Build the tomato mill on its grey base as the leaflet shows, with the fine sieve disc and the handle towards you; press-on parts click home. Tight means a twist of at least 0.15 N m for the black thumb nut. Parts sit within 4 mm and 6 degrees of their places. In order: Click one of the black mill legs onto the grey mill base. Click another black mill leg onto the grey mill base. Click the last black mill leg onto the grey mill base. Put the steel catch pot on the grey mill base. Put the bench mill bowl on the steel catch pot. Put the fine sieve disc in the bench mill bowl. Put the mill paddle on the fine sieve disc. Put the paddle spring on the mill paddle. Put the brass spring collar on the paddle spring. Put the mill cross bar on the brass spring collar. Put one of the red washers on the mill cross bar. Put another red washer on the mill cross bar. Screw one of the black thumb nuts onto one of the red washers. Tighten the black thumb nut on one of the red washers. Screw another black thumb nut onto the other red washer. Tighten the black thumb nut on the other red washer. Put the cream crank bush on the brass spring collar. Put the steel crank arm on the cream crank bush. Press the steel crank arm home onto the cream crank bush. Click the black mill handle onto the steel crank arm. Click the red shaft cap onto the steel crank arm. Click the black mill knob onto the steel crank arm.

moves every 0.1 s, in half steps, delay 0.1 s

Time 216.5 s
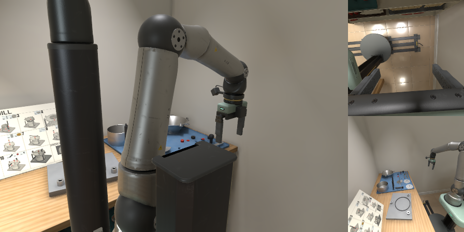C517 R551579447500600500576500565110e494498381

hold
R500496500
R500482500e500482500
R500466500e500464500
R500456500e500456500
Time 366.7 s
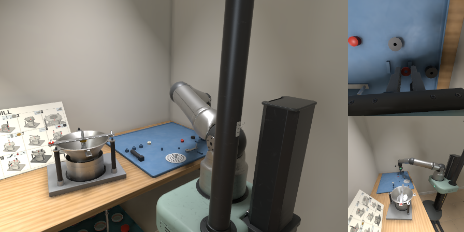C517 R542631580500600500570500571019e505547501

R429454444
R424462439e426452443
R423466438e429460439
R422468439e437460437
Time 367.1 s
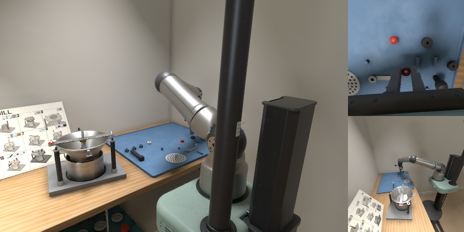C517 R525622567500600500570500572019e489536488

R424468439500498500500e444460433
R423468438e447462431
R423468438e453464430
R422468439e458468430
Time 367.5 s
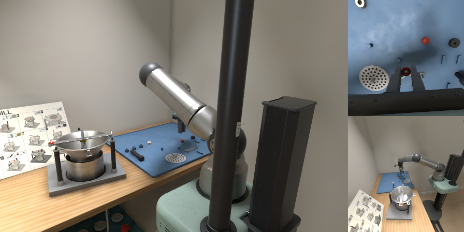C517 R508614553500600501569499572019e477527472

R423468438e461472428
R423468438497498499500e466472427
R423468438e470474427
R422468439e474476425
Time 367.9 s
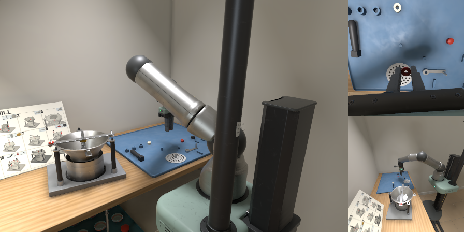C517 R491607539500600500568500573019e469520456

R422468439e478478425
R424468439e483480425
R424468439500498500500e486482427
R423468438e489484428
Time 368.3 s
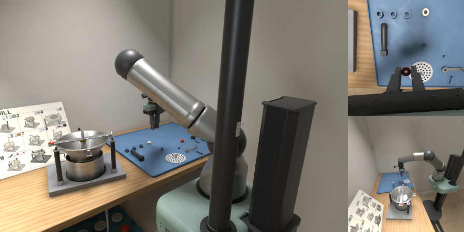C517 R474600525500600500568499573019e465516438

R423468438e491488432
R423468440e493490435
R422468439498498501500e497492437
R423468438e499494441
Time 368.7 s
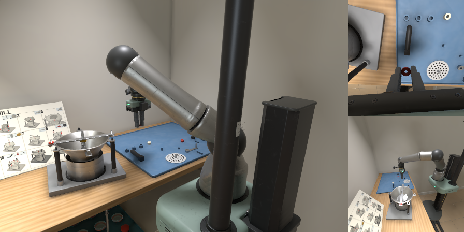C517 R456592511500600500567500574019e464513423

R423470438e500496443
R424472439e498500448
R428482442500498500500e498504455
R434496448e495510464
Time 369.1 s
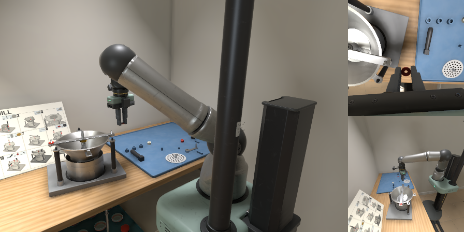C517 R439587497500600500567500574019e463513411

R455514466
R478526482
R493518495
hold
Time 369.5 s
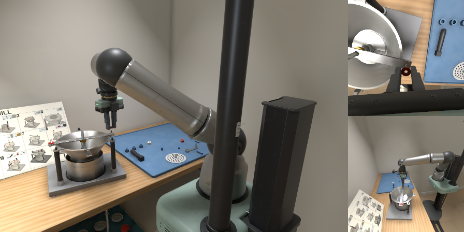C517 R433590492500600500567500575019e462516408

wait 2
R501502502
R501504502
R501506502
R500508500
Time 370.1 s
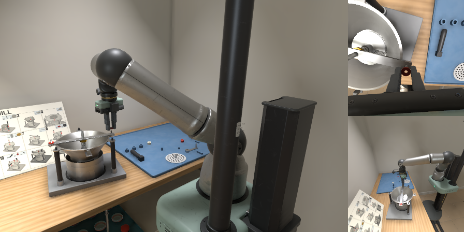C517 R433591493500600500567500575019e462516409

R500510500
R500510500
R500508500
R498508501
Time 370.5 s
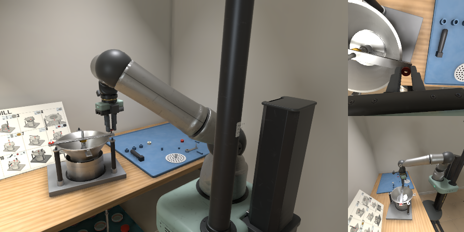C517 R433593493500600500567500575019e461516409

R498510501
R500510500
R500508500
R500508500
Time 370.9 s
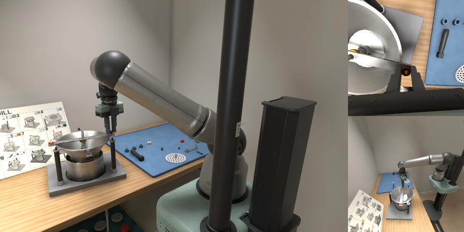C517 R433595493500600500567500575019e461517409

hold
hold
R500500500500500500513
hold
